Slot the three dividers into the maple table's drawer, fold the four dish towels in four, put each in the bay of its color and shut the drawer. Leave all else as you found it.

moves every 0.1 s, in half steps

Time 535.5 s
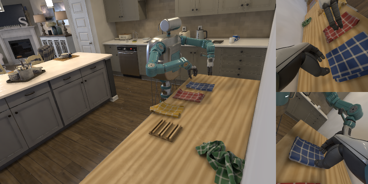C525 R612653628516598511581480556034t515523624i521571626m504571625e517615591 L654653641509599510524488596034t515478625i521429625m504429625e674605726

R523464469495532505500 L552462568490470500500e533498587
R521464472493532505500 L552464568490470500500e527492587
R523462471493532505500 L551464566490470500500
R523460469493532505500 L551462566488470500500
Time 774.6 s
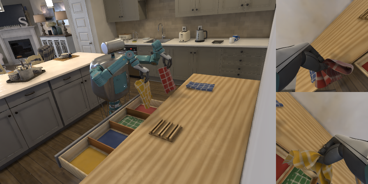C525 R501626559503600498582496442001t514532626i522547624m504550625e417612557 L553626628500600500418500558000t514464625i518449626m504449627e532625697

R453500487500500498500 L472500513e508490523
R466500490 L478500510e505490517
R477498494 L485500507e504492511
R489500498500500500500 L494500503
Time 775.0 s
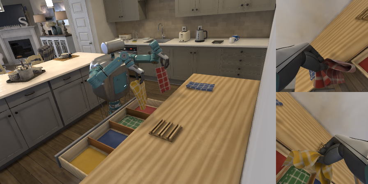C525 R493626557504600497582495442001t514532626i522547624m504550625e409613555 L548626630500600500418500558000t514464625i518449626m504449627e533623701

R498500498
hold
hold
hold
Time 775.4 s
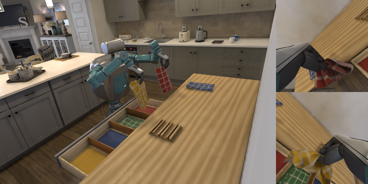C525 R493626557504600497582495442001t514532626i522547624m504550625e409614555 L548626631500600500418500558000t514464625i518449626m504449627e534623701

hold
hold
hold
hold
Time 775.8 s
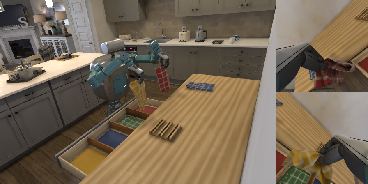C525 R493626557504600497582495442001t514532626i522547624m504550625e409614555 L548626631500600500418500558000t514464625i518449626m504449627e534623701

hold
hold
hold
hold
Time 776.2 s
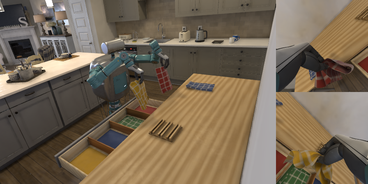C525 R493626557504600497582495442001t514532626i522547624m504550625e409614555 L548626630500600500418500558000t514464625i518449626m504449627e533623701

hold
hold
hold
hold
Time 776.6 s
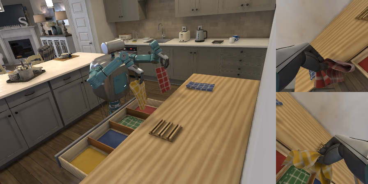C525 R493626557504600497582495442001t514532626i522547624m504550625e409614555 L548626630500600500418500558000t514464625i518449626m504449627e533623701

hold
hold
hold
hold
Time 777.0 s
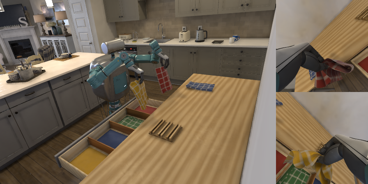C525 R493626557504600497582495442001t514532626i522547624m504550625e409614555 L548626630500600500418500558000t514464625i518449626m504449627e534623701

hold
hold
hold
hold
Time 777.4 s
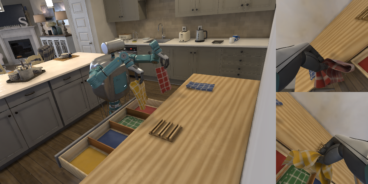C525 R493626557504600497582495442001t514532626i522547624m504550625e409614555 L548626631500600500418500558000t514464625i518449626m504449627e534623701

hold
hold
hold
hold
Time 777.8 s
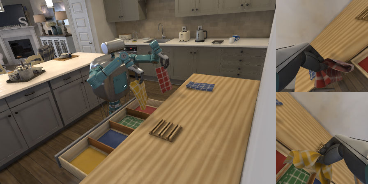C525 R493626557504600497582495442001t514532626i522547624m504550625e409614555 L548626631500600500418500558000t514464625i518449626m504449627e534623701

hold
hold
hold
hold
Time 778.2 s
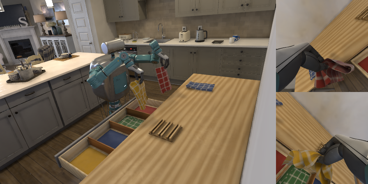C525 R493626557504600497582495442001t514532626i522547624m504550625e409614555 L548626631500600500418500558000t514464625i518449626m504449627e534623701

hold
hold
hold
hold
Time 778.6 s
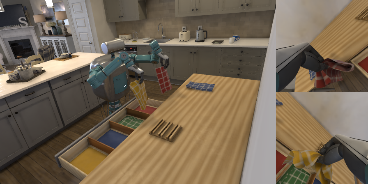C525 R493626557504600497582495442001t514532626i522547624m504550625e409614555 L548626631500600500418500558000t514464625i518449626m504449627e534623701

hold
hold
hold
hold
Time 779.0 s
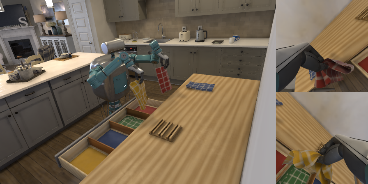C525 R493626557504600497582495442001t514532626i522547624m504550625e409614555 L548626631500600500418500558000t514464625i518449626m504449627e534623701

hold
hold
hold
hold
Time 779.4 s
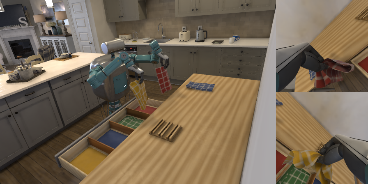C525 R493626557504600497582495442001t514532626i522547624m504550625e409614555 L548626631500600500418500558000t514464625i518449626m504449627e534623701

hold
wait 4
B497496500
B491485500
B483472500
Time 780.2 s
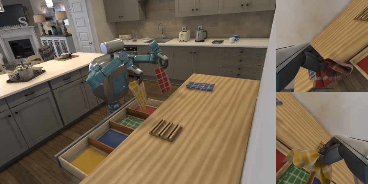C525 R489626556504600497582495442001t514532626i522547624m504550625e406614554 L544626629499600500418500558000t514464625i518449626m504449627e531623700

B477461500
B473455501
L498500500 B473455501
B476460501
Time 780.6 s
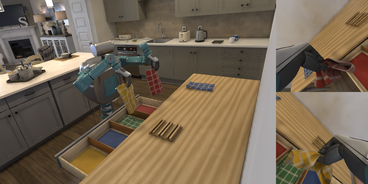C525 R468626546504600497582495442001t514532626i522547624m504550625e386613545 L523626620500600500418500558000t514464625i518449626m504449627e511623692

B482471500
B490484500
hold
hold
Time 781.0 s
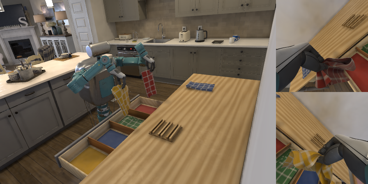C525 R461626543504600497582495443001t514532626i522547624m504550625e377614541 L516626617500600500418500557000t514464625i518449626m504449627e501623688

hold
hold
hold
hold
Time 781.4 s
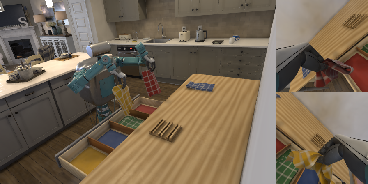C525 R462626544504600497582495443001t514532626i522547624m504550625e378614541 L517626617500600500418500558000t514464625i518449626m504449627e502623688

hold
hold
hold
hold
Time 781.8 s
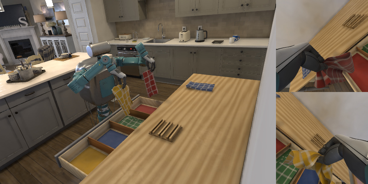C525 R461626544504600497582495443001t514532626i522547624m504550625e378614541 L517626617500600500418500558000t514464625i518449626m504449627e502623688

hold
hold
hold
hold
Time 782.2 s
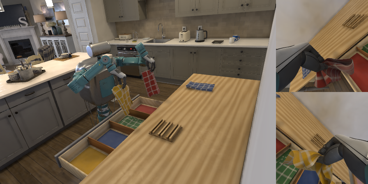C525 R461626544504600497582495443001t514532626i522547624m504550625e378614541 L517626617500600500418500558000t514464625i518449626m504449627e502623688

hold
L492500501
L482500501500500502500e501492506
L466502502503500504500e501486508
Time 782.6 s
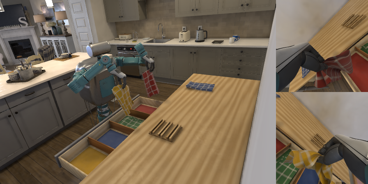C525 R462626544504600497582495443001t514532626i522547624m504550625e377613541 L514626618499600500418499558000t514464625i518449626m504449627e502623688

L452502505503500504500e503482507
L442504507503500506500e504478509
L440504505503500506500e502470510
L438502506505500505500e500466510
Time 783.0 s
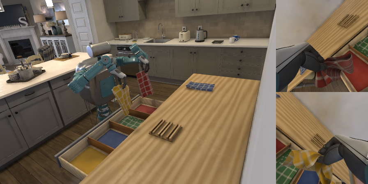C525 R462626544504600497582495443001t514532626i522547624m504550625e378614541 L502627619496600503418495557000t514464625i518449626m504449627e503618690

L436504508505500505500e497462505
L438504508503500507500e497464507
L441506509503500507500e495460505
L439506512503502507500e493456505
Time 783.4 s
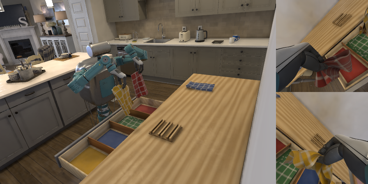C525 R462626544504600497582495443001t514532626i522547624m504550625e378614541 L488628621492600506419490557000t514464625i518449626m504449627e502610692

L439506512503502507500e494458509
L439506514505500507500e492454510
L442506517505500507500e489454506
L443508519505500507500e487456509
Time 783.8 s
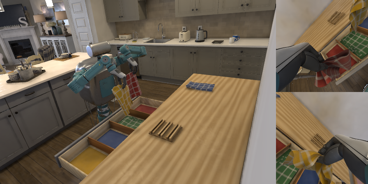C525 R461626544504600497582495443001t514532626i522547624m504550625e378614541 L475630625488599509419485557000t514464625i518449626m504449627e500600693

L443510519503500507500e483450509
L441508521503500507500e481450510
L441508523503500507500e481454510
L447510520505500507500e485470499
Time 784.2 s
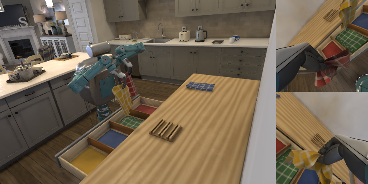C525 R461626544504600497582495443001t514532626i522547624m504550625e378614541 L463632630483598512420479556000t514464625i518449626m504449626e496590695

L452508517505500507500e490484492
L462508513
L477504508
L491500504500500502500
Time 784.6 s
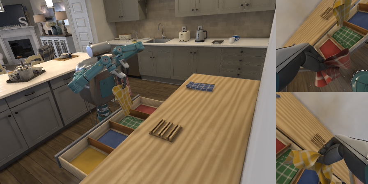C525 R461626544504600497582495443001t514532626i522547624m504550625e378614541 L456634632481597514421476556000t514464625i518449626m504449626e495588694

hold
L500500500
hold
hold
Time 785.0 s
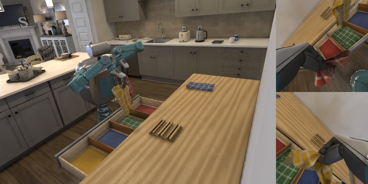C525 R461626544504600497582495443001t514532626i522547624m504550625e378614541 L456633632480597514421476556000t514464625i518449626m504449626e495588694

hold
hold
hold
hold
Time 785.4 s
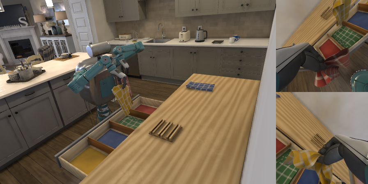C525 R461626544504600497582495443001t514532626i522547624m504550625e378614541 L456633632480597514421476556000t514464625i518449626m504449626e495588694

hold
hold
hold
hold
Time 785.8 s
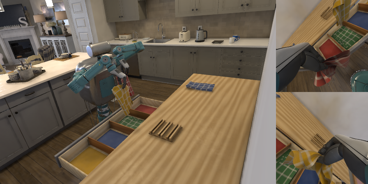C525 R461626544504600497582495443001t514532626i522547624m504550625e378614541 L456633632480597514421476556000t514464625i518449626m504449626e495588694

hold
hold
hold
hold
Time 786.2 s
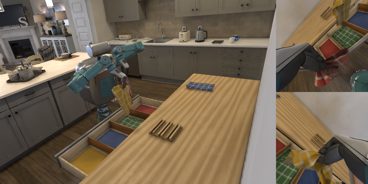C525 R461626544504600497582495443001t514532626i522547624m504550625e378614541 L456633632480597514421476556000t514464625i518449626m504449626e495588694

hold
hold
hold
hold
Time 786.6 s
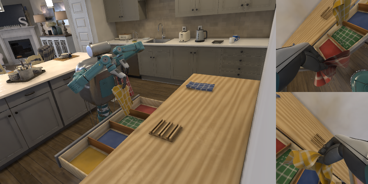C525 R461626544504600497582495443001t514532626i522547624m504550625e378614541 L456633632480597514421476556000t514464625i518449626m504449626e495588694

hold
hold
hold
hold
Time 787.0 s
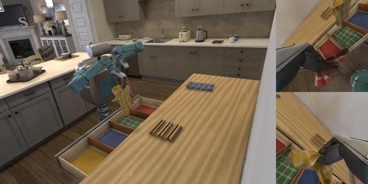C525 R461626544504600497582495443001t514532626i522547624m504550625e378614541 L456633632480597514421476556000t514464625i518449626m504449626e495588694

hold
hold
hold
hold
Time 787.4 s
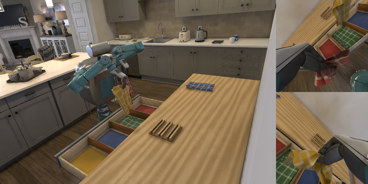C525 R461626544504600497582495443001t514532626i522547624m504550625e378614541 L456633632480597514421476556000t514464625i518449626m504449626e495588694

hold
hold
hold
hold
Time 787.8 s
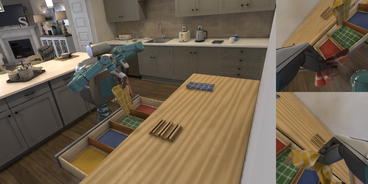C525 R461626544504600497582495443001t514532626i522547624m504550625e378614541 L456633632480597514421476556000t514464625i518449626m504449626e495588694

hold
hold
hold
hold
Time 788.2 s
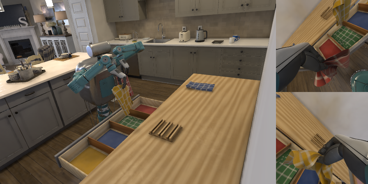C525 R461626544504600497582495443001t514532626i522547624m504550625e378614541 L456633632480597514421476556000t514464625i518449626m504449626e495588694

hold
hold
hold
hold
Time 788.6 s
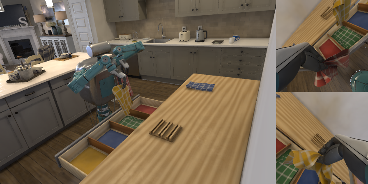C525 R461626544504600497582495443001t514532626i522547624m504550625e378614541 L456633632480597514421476556000t514464625i518449626m504449626e495588694

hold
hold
L498504502502500502500
L494510503503500504500
L493518505503500504500
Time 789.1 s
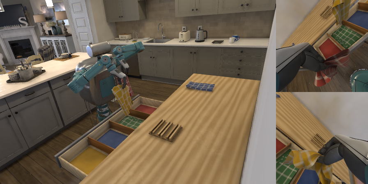C525 R461626544504600497582495443001t514532626i522547624m504550625e378614541 L455634633479597515421474556000t514464625i518449626m504449626e495588693

L493526505503500504500
L496532503503500504500
L502534498503500504500
L507534495
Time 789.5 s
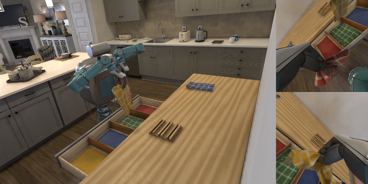C525 R461626544504600497582495443001t514532626i522547624m504550625e378614541 L454641633476596517422471555000t514464625i518449626m504449626e496592692

L513532491
L518528488
L524524485
L525522483
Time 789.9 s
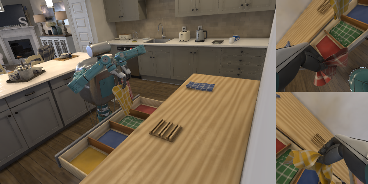C525 R461626544504600497582495443001t514532626i522547624m504550625e378614541 L458647631476596517422470555000t514464625i518449626m504449626e498596692

L527522481
L527522481
L527522481
L527522483
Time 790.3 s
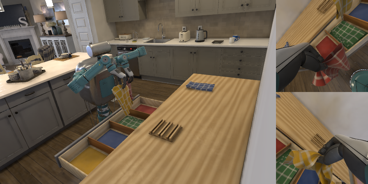C525 R461626544504600497582495443001t514532626i522547624m504550625e378614541 L464652627476596517422470555000t514464625i518449626m504449626e499600691

L525522483
L525524483
L525526483
L523526483
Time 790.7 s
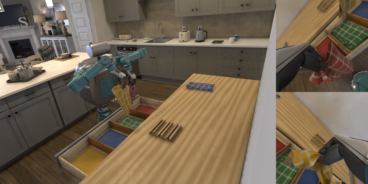C525 R461626544504600497582495443001t514532626i522547624m504550625e378614541 L469657623476595517422470555000t514464625i518449626m504449626e500604691

L523526483e502508498
L523528483e502508498
L523526483e504518497
L522528486e504520497
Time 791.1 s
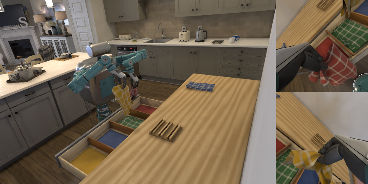C525 R461626544504600497582495443001t514532626i522547624m504550625e378614541 L474663619476595517422470555000t514464625i518449626m504449626e501607690

L520530486498500498500
L520530486
L520530486497500496500
L520532486
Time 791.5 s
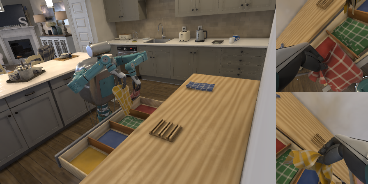C525 R461626544504600497582495443001t514532626i522547624m504550625e377613541 L478668617477596517422471555000t514464625i518449626m504449626e501611689

L518532488
L518532488498500498500
L518532486497500496500
L516532489
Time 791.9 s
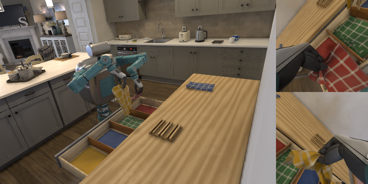C525 R461626544504600497582495443001t514532626i522547624m504550625e377613541 L482675614478596515421473556000t514464625i518449626m504449626e501615688

L516528489498500498500
L513520491498500498500
L509512494
hold
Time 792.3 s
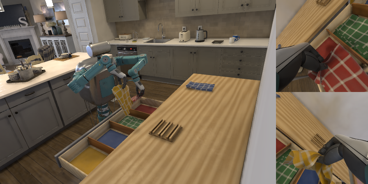C525 R461626544504600497582495443001t514532626i522547624m504550625e377613541 L485681611479597514421475556000t514464625i518449626m504449626e501618687

L500502500
hold
hold
hold
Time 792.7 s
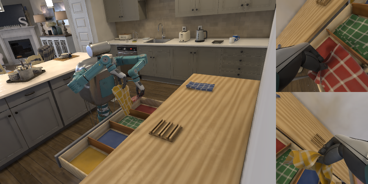C525 R461626544504600497582495443001t514532626i522547624m504550625e377613541 L485681611479597514421475556000t514464625i518449626m504449626e501618687

hold
hold
hold
hold
